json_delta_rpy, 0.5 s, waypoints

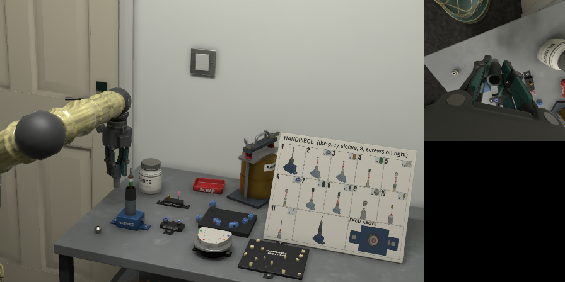R 584 -101 143, -1 -1 -100, 87 49 -1, 24. Base. Camera 562 -1902 896, 17 93 -34, 99 -16 5

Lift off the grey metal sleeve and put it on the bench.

{"arm": {"position": {"x": -1.5, "y": 4.5, "z": -77.3}, "rotation": {"roll": 0.1, "pitch": -0.3, "yaw": -6.9}, "grip": 0.14}, "base": {"forward": -0.1, "left": 0.0, "turn_left": 0.0}}
